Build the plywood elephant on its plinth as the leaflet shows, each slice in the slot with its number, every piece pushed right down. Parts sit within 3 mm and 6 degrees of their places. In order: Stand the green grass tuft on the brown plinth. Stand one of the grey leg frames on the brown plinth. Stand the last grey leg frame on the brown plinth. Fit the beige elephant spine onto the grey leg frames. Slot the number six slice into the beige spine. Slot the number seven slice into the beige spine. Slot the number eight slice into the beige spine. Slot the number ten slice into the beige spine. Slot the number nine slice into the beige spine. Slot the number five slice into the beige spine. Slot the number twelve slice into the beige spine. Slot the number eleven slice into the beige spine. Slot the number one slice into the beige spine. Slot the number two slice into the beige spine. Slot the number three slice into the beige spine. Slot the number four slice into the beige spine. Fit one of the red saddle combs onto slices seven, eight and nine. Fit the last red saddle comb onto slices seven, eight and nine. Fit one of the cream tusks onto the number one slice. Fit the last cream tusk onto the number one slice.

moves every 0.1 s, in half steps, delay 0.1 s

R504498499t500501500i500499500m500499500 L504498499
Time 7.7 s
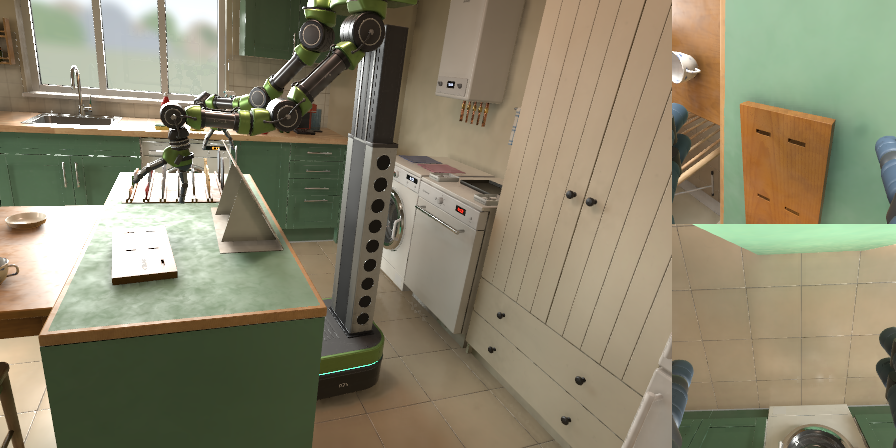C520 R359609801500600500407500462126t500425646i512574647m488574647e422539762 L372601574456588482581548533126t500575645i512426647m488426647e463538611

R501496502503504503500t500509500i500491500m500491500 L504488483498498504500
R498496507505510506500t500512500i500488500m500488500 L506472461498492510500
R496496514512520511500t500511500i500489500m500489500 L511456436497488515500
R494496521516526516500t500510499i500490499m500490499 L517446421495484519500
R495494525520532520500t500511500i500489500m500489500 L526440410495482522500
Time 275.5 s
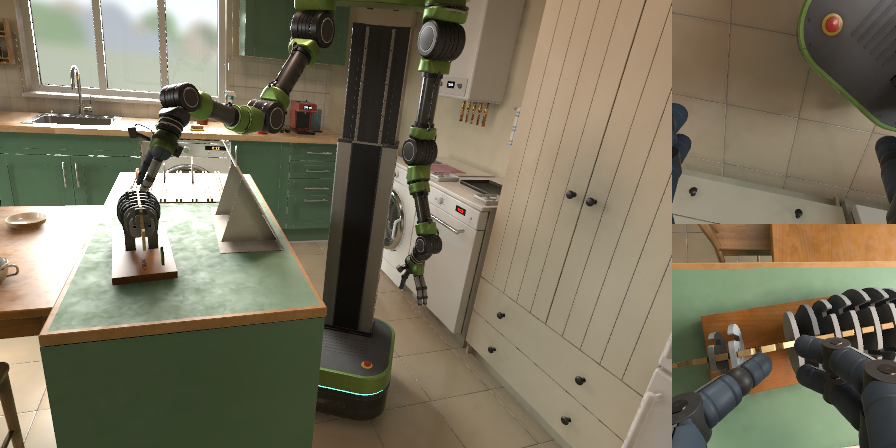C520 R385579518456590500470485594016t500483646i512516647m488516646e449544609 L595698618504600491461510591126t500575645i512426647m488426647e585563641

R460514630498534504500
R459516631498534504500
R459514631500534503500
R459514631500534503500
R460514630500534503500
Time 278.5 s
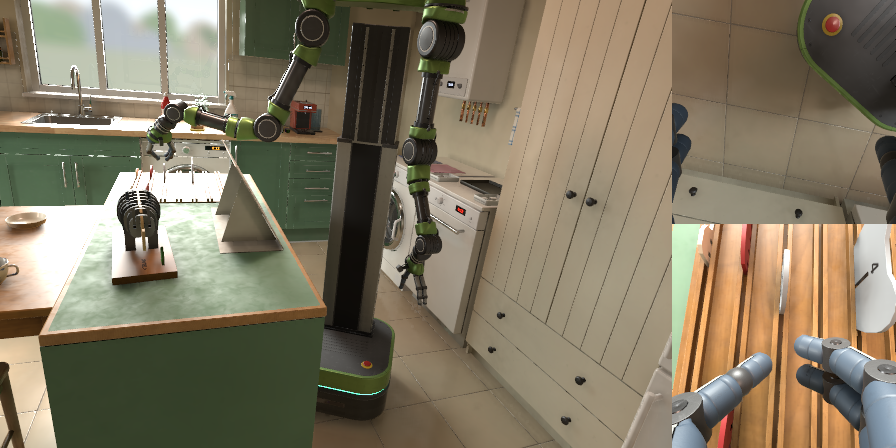C520 R332600683488584554591488540016t500483646i512516647m488516646e440555659 L595698618504600491461510591126t500575645i512426647m488426647e585563640

R468526602504526502500
R480534572503518503500
R489536543
R499528517501504502500
hold
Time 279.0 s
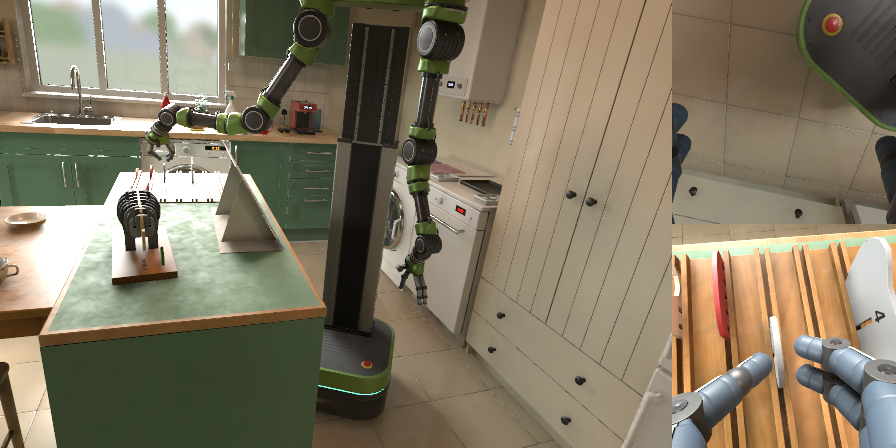C520 R327606700495582556596488525016t500483646i512516647m488516646e432550663 L595698618504600491461510591126t500575645i512426647m488426647e585563640

hold
hold
hold
hold
R500502500
R499506498
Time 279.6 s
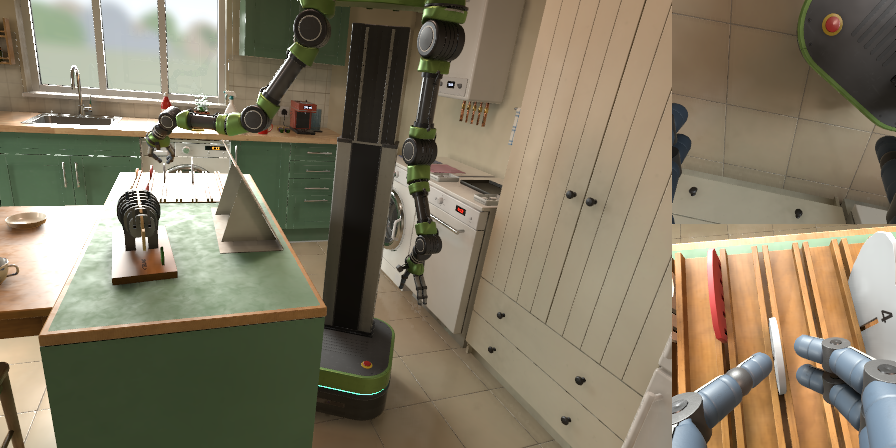C520 R327608701496582557596488525016t500483646i512516647m488516646e431550663 L595698618504600491461510591126t500575645i512426647m488426647e585563640

R497520497
R499532498
R502542499
R503540500
R503526500
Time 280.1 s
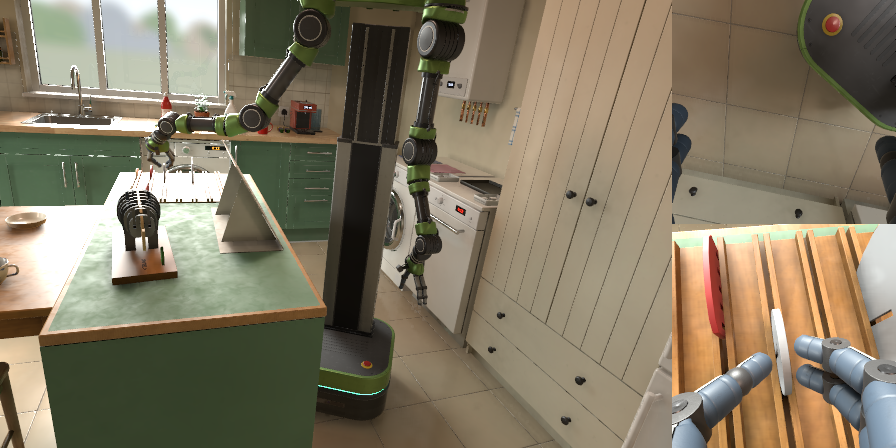C520 R326614700496582557596488525016t500483646i512516647m488516646e430549663 L595698618504600491461510591126t500575645i512426647m488426647e585563640

hold
hold
hold
Rt500505500i500496500m500496500
Rt500506500i500495500
Rt500506500i500495500m500495500
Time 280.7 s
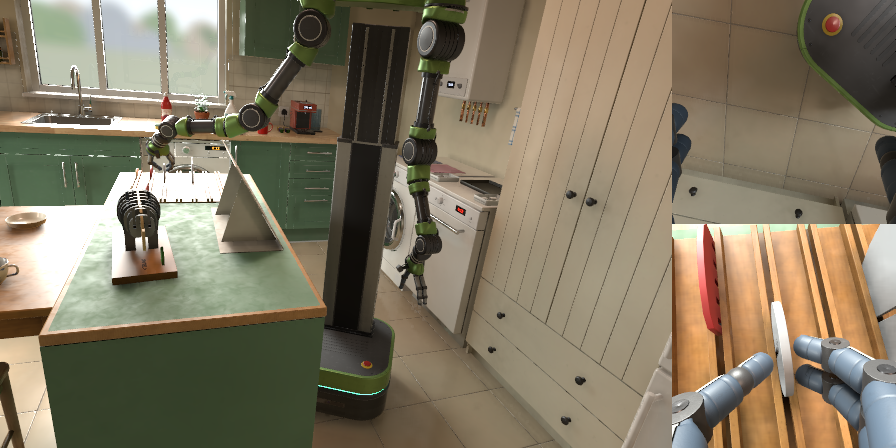C520 R326616700496582557596488525010t500486646i512513647m488513646e429549663 L595698618504600491461510591126t500575645i512426647m488426647e585563640

Rt500506500i500495500m500495500
Rt500506500i500495500m500495500
Rt500501499i500494500m500495500
Rt500510495i500493497m500494497
Rt500519489i500486492m500487493
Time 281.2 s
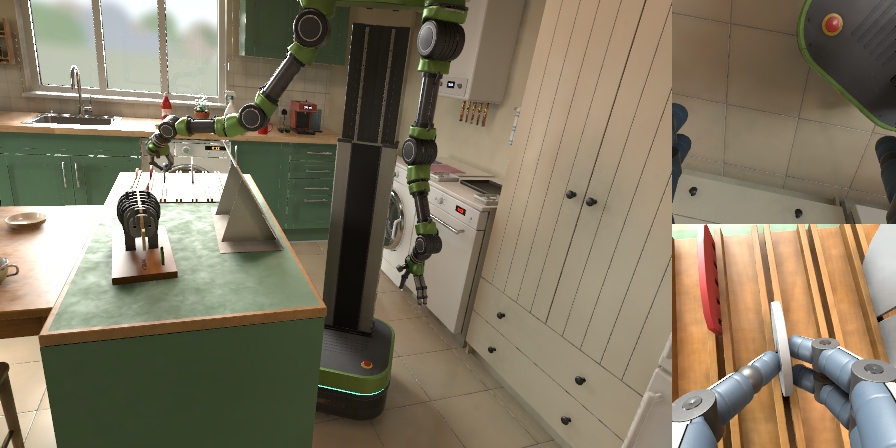C520 R326616700496582557596488525002t500489646i512509648m488509647e429549663 L595698618504600491461510591126t500575645i512426647m488426647e585563640

Rt500526484i500482489m500482490
R501494502t500525485i500482490
R501488502t500523487
R503480500
R503472500
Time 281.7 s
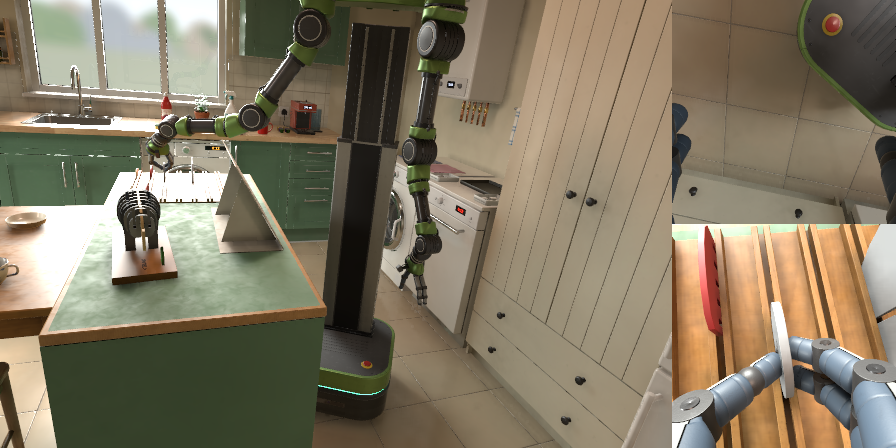C520 R326615700496582557596488525000t500492644i512509646m488509646e430549663 L595698618504600491461510591126t500575645i512426647m488426647e585563640

R505456493500498500500
R509440482500496500500
R520438455500488500500
R529446426500482500500
R539458400500474500500
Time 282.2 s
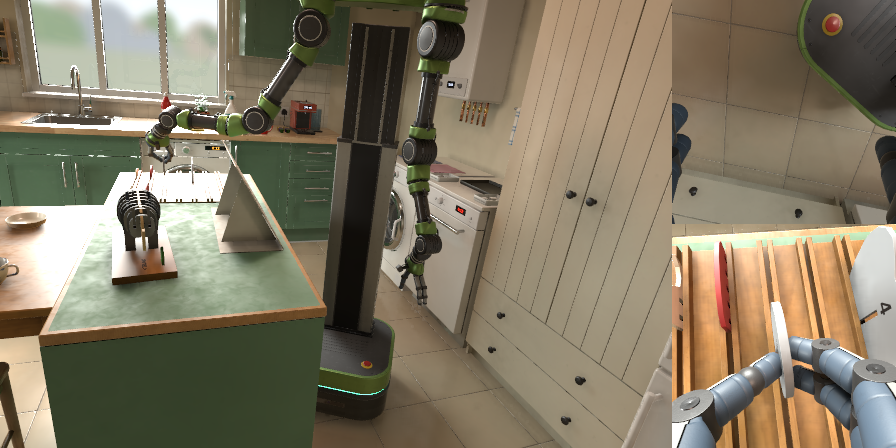C520 R328604694492582556595488530000t500492644i512509646m488509646e435553661 L595698618504600491461510591126t500575645i512426647m488426647e585563640

R543466386500470500500
R546470378500468500500
R546470375500468500500
R546470375500468500500
R546470378500468500500
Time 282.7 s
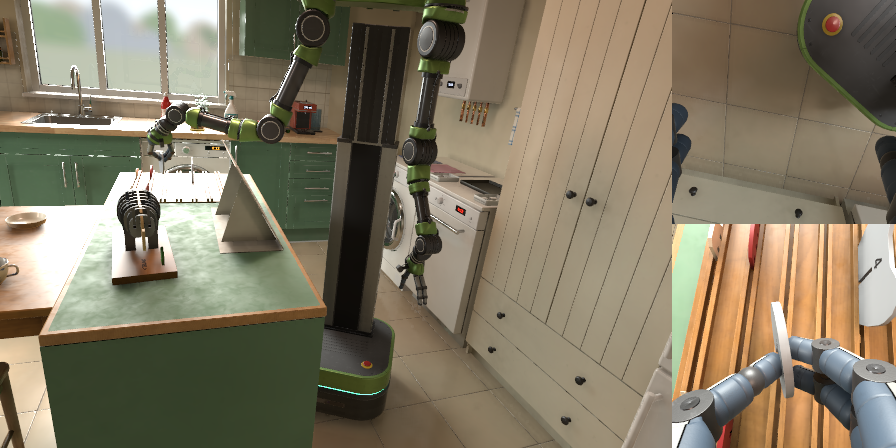C520 R337598668479582553585489551000t500492644i512509646m488509646e449558655 L595698618504600491461510591126t500575645i512426647m488426647e585563640

R546470378499468498500
R548470376499468498500
R546470375499468498500
R546470375500468500500
R545470376500468500500
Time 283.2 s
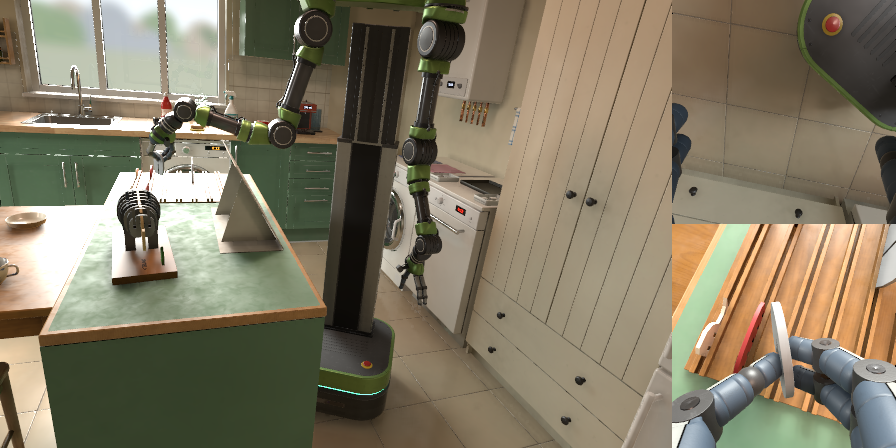C520 R346591641468582547571488569000t500492644i512509646m488509646e458561651 L595698618504600491461510591126t500575645i512426647m488426647e585563640

R545470376500468500500
R546470378500468500500
R546470378500468500500
R545470376499468498500
R545468376499468498500
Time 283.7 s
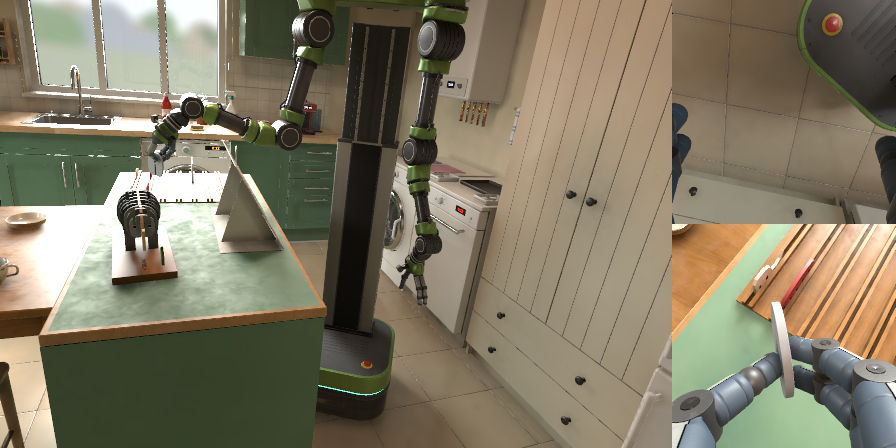C520 R355585614457582539553488584000t500492644i512509646m488509646e461561648 L595698618504600491461510591126t500575645i512426647m488426647e585563640

R545468376499468498500
R545470376500468500500t500522488i500481490m500481490
R545470376498468501500
R545470376497468500500
R546470378497468500500
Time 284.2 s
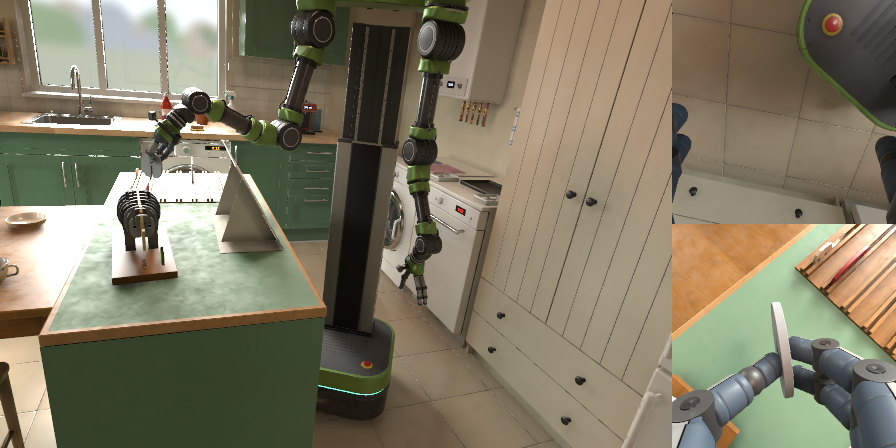C520 R364579587449582528532488594000t500492644i512509646m488509646e460560641 L595698618504600491461510591126t500575645i512426647m488426647e585563640

R545468376499466498500
R543468377500466500500
R545470376500466500500
R545470376500468500500
R545470376499468498500
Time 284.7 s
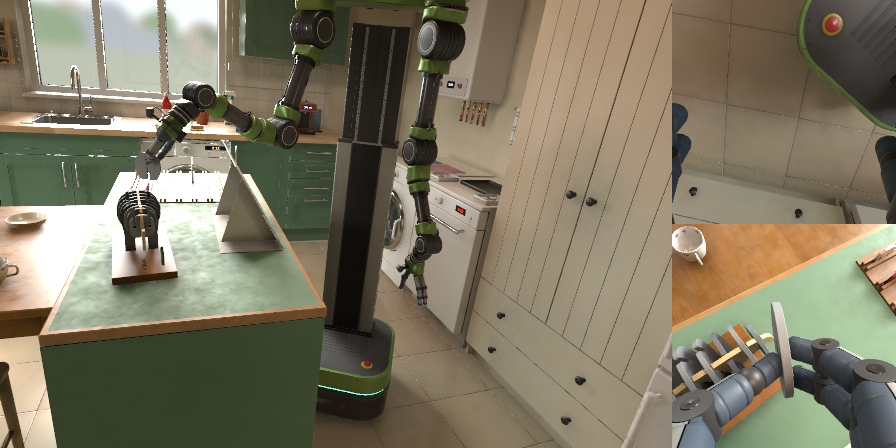C520 R373573560444582515508488599000t500492644i512509646m488509646e457557631 L595698618504600491461510591126t500575645i512426647m488426647e585563640

R545470376499468498500
R543472377497468500500
R543474377498466501500
R543474377498466501500
R545474379500466500500
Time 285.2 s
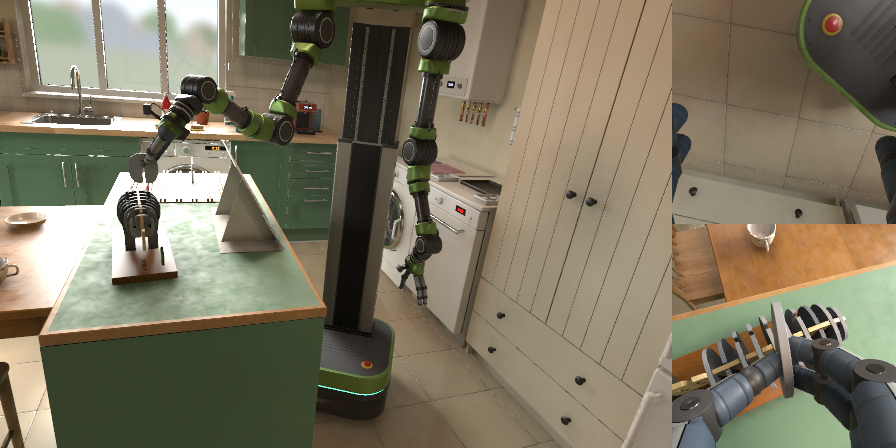C520 R381568533442582501485488598000t500492644i512509646m488509646e454551618 L595698618504600491461510591126t500575645i512426647m488426647e585563640

R544476382499468498500
R539492394499472498500
R532512413497478500500
R522530442499484498500
R513536468
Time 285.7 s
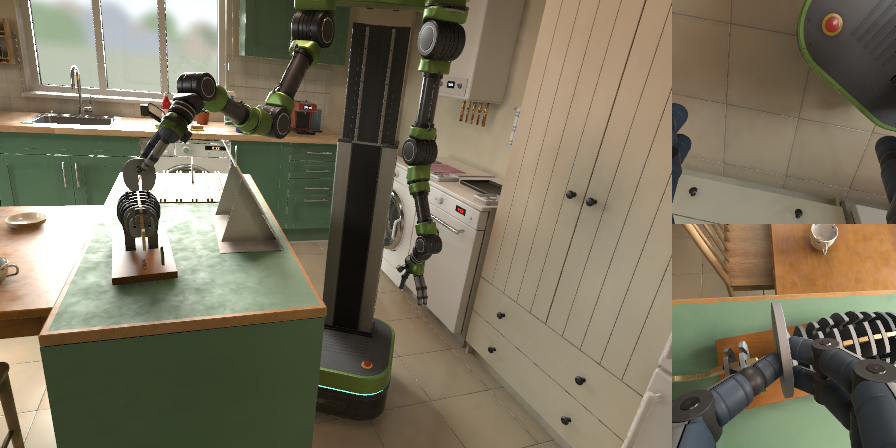C520 R389568511443582490466488593000t500492644i512509646m488509646e453544607 L595698618504600491461510591126t500575645i512426647m488426647e585563640

R507528489
R503514497498498501500
Rt500521489m500481490
hold
hold
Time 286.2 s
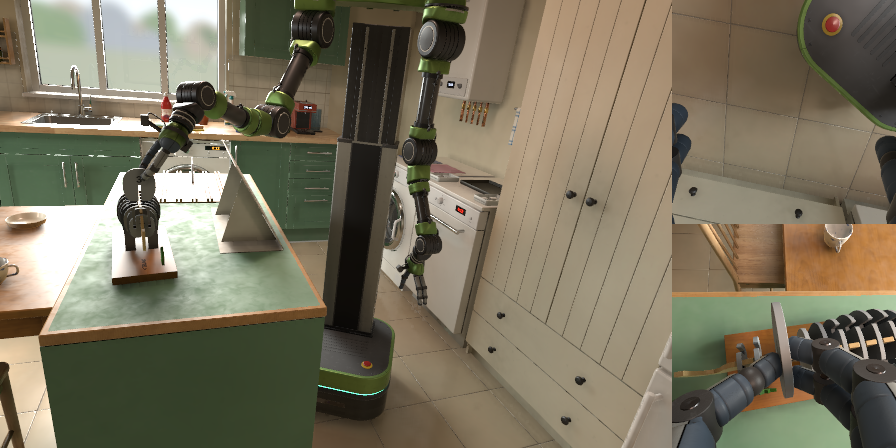C520 R389572509444582489465488593000t500492645i512509646m488509646e453544607 L595698618504600491461510591126t500575645i512426647m488426647e585563641

R501504502499498498500
R500510500
R500516500499498498500
R500520500
hold
hold
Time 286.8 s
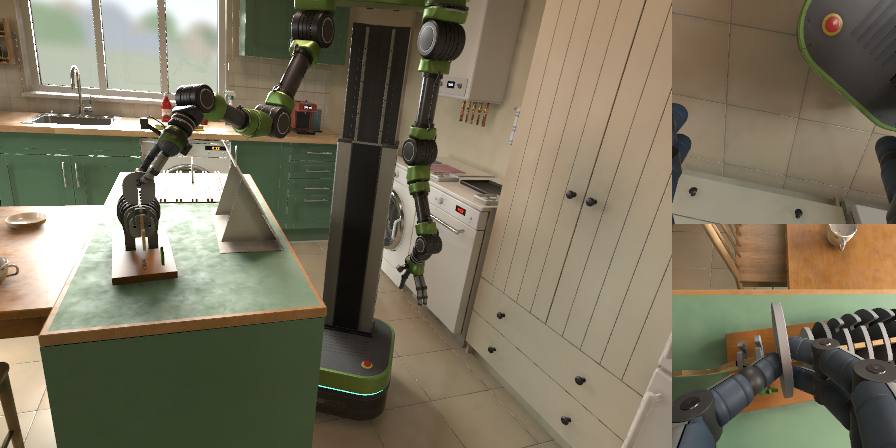C520 R389575509444582488463489592000t500492645i512509646m488509646e453544607 L595698618504600491461510591126t500575645i512426647m488426647e585563641

hold
hold
R503512503
R501526502
R500540503
R500544503
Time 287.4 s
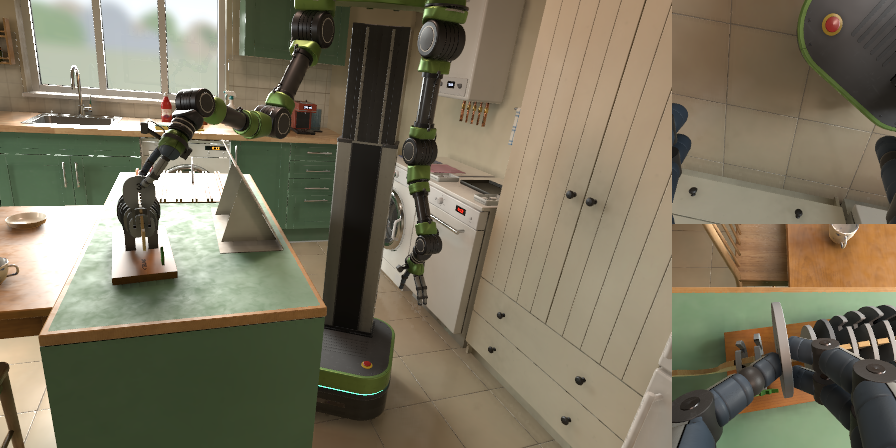C520 R389578509444582488463489592000t500492645i512509646m488509646e453545608 L595698618504600491461510591126t500575645i512426647m488426647e585563641

R501540504497500500500
R503534503
R503528503
R501524502
R501516502
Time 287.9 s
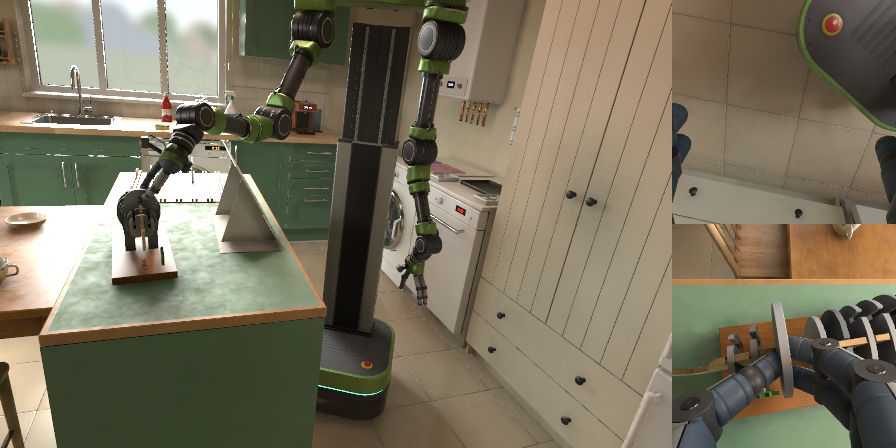C520 R389586509445582487463490593000t500492645i512509646m488509646e454546609 L595698618504600491461510591126t500575645i512426647m488426647e585563641

hold
hold
hold
R503500503t500516492i500485493m500485493
Rt500506498i500495498m500495498
Rt500499500i500501500m500501500
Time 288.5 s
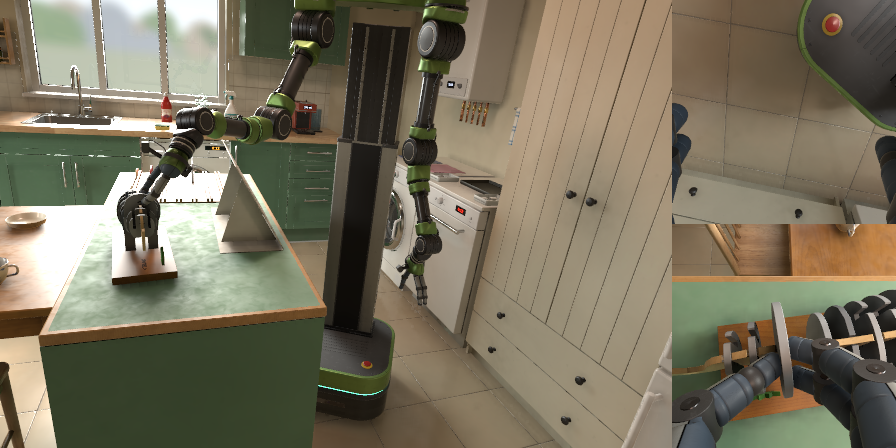C520 R389588509445582487463490593001t500491645i512509646m488509646e454546609 L595698618504600491461510591126t500575645i512426647m488426647e585563641

R501498502t500498500i500502500m500502500
R501496502t500497500i500503500m500503500
R501492502t500496500i500504500m500504500
R501488502t500494500i500505500m500505500
R501484502m500503500
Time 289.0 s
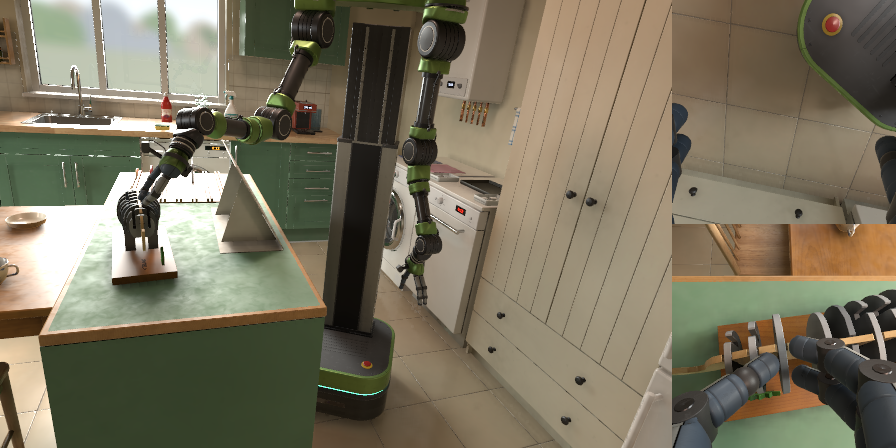C520 R389587509445582487463490593010t500486645i512514646m488514646e454546609 L595698618504600491461510591126t500575645i512426647m488426647e585563640

R501482502i500502500
R500478503m500501500
R498472504
R495466507
R489466509
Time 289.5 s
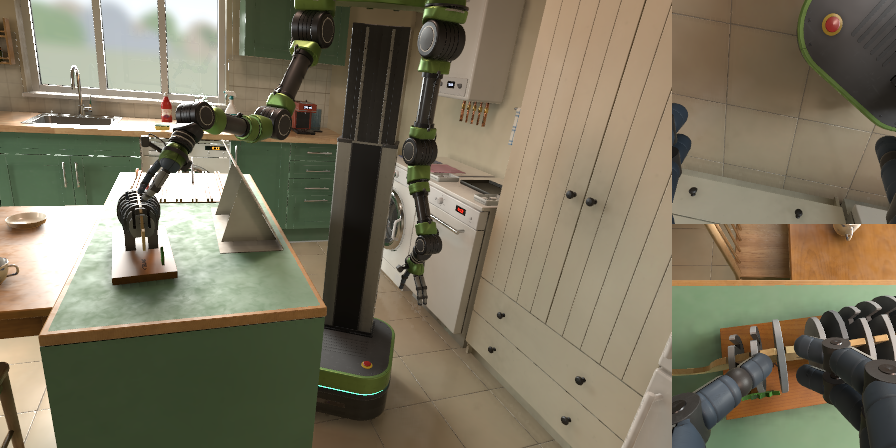C520 R389583509445582487463490592016t500483645i512516646m488516646e453546609 L595698618504600491461510591126t500575645i512426647m488426647e585563640

R483470511
R479482512
R479496512
R485514510
R492526506
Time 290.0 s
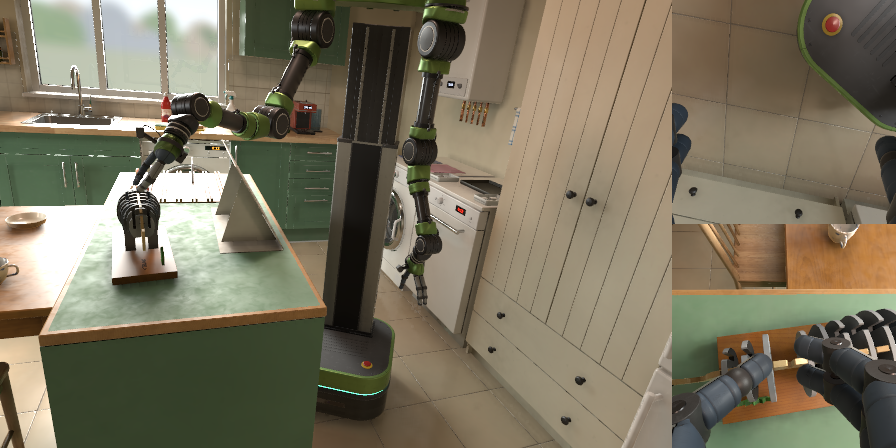C520 R385580511445582487463490593016t500483645i512516646m488516646e452545609 L595698618504600491461510591126t500575645i512426647m488426647e585563640

R498534504
R501532502
R501526502
R501518502
hold
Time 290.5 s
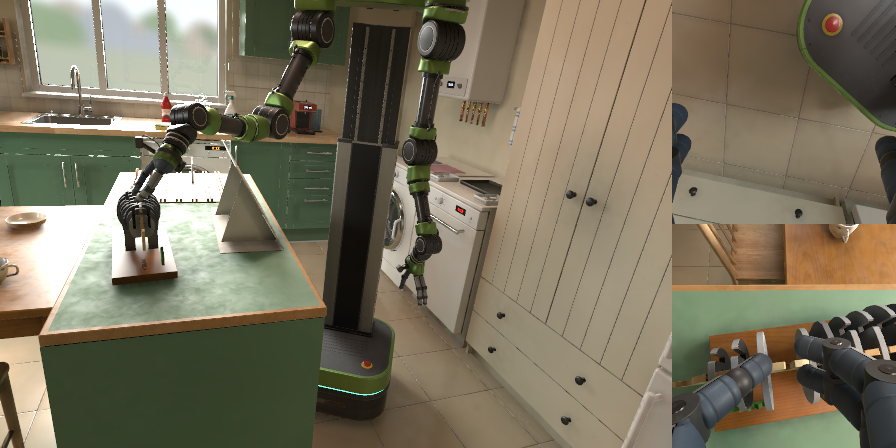C520 R384586511445582487463490593016t500483645i512516646m488516646e452546610 L595698618504600491461510591126t500575645i512426647m488426647e585563640

hold
R503500503
hold
hold
R501476507t500499501
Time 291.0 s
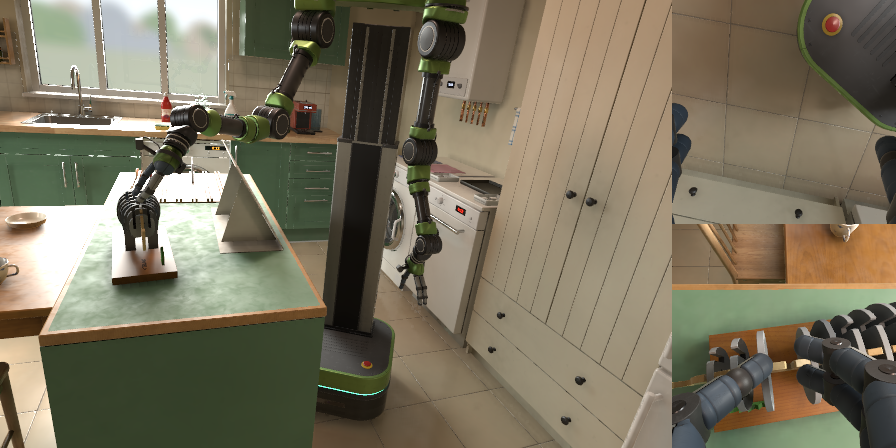C520 R384587511445582487463490593015t500483645i512516646m488516646e452546610 L595698618504600491461510591126t500575645i512426647m488426647e585563640

R499456514500502500500
R495444538500508500500
R490450566500514500500
R486470598500522500500
R480484619500528500500
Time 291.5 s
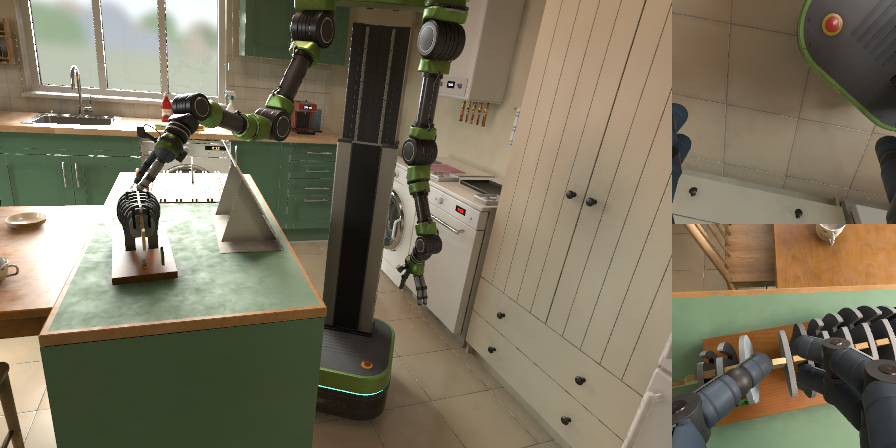C520 R383578520444582490469490595016t500482646i512516646m488516646e453549615 L595698618504600491461510591126t500575645i512426647m488426647e585563641

R480498632500532500500
R477500637501532502500
R477502637501532502500
R477502637501532502500
R478502636500532500500
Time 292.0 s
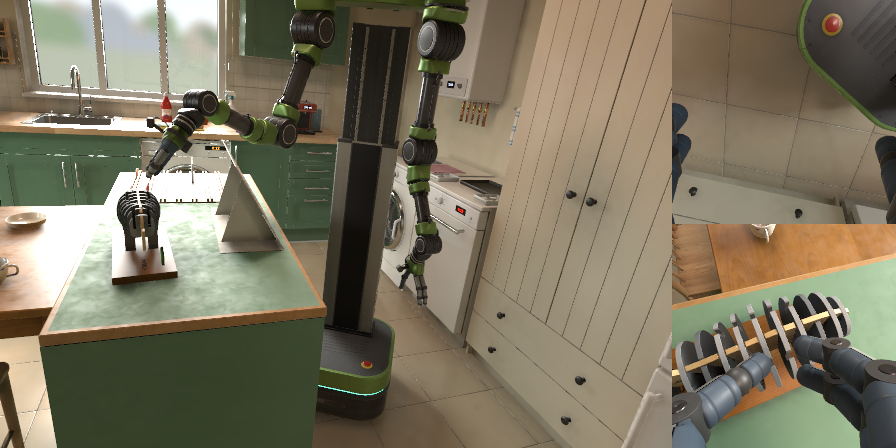C520 R378578549443582503492491599016t500482646i512516646m488516646e458557630 L595698618504600491461510591126t500575645i512426647m488426647e585563640

R479502637503532500500
R479502637503532500500
R478502639503532500500
R477502637500532500500
R477502637500532500500
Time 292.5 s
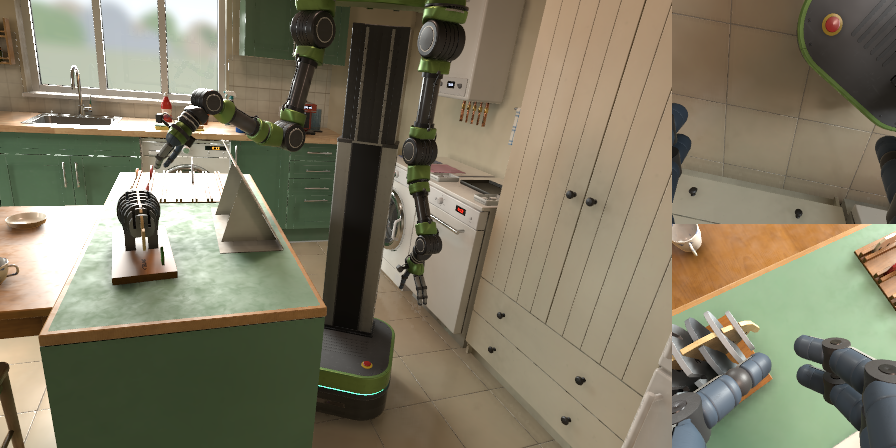C520 R373579578446582516514490598016t500482646i512516646m488516646e464561643 L595698618504600491461510591126t500575645i512426647m488426647e585563640

R478502636501532502500
R478504636503532500500
R478504636503532500500
R477502637503532500500
R478502639500532500500
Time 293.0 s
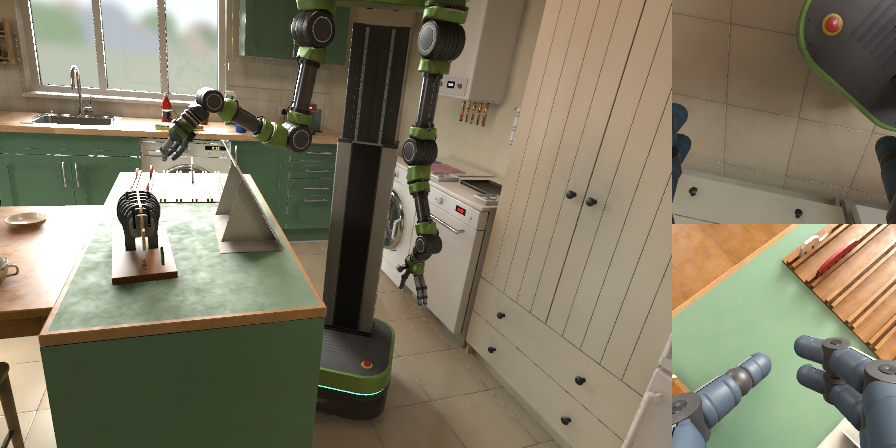C520 R368580607451582529537490592016t500482646i512516646m488516646e470563652 L595698618504600491461510591126t500575645i512426647m488426647e585563640

R477502637500532500500
R477504637500532500500
R477502637503532500500
R478502636503532500500
R478504636503532500500
